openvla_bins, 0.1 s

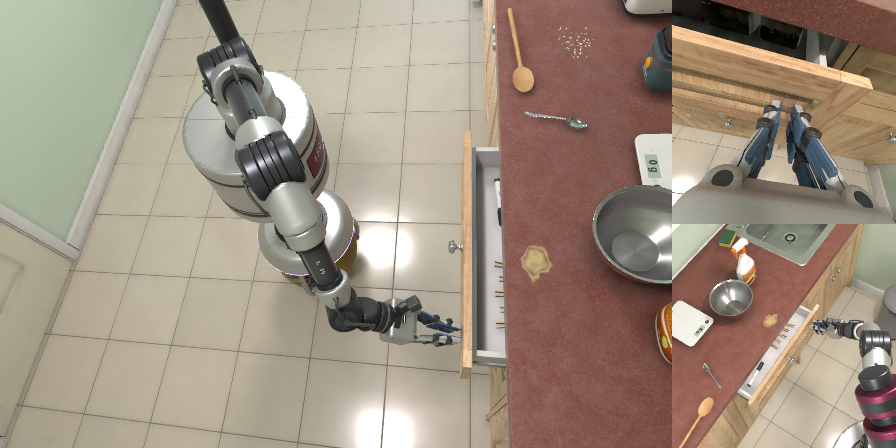R 247 242 1044, 90 28 33, -12 89 -43, 16. Camera 1111, -18 -45 -88

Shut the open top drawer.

143 128 125 128 128 128 34
